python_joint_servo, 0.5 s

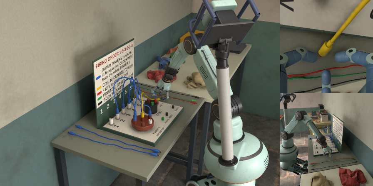R joints 34 30 102 37 23 -48, 477 -302 28, 36 -7 -93, 89 -28 36, 35, tips 0 -26 133, 22 13 133, -22 13 132. Torso joints 193. Base. Camera -289 1432 1048, 41 -78 -47, -88 -47 0
arm.servo_j([0.601, 0.522, 1.783, 0.637, 0.403, -0.836])
arm.gripper.move(0.035)
arm.move_thumb(0.000, -0.026, 0.133)
arm.move_index(0.022, 0.013, 0.133)
arm.move_middle(-0.022, 0.013, 0.132)
torso.move(0.193)
base.move(0.000, 0.000, 0.000)

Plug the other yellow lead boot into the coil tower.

arm.servo_j([0.557, 0.547, 1.799, 0.655, 0.348, -0.835])
arm.move_index(0.023, 0.013, 0.133)
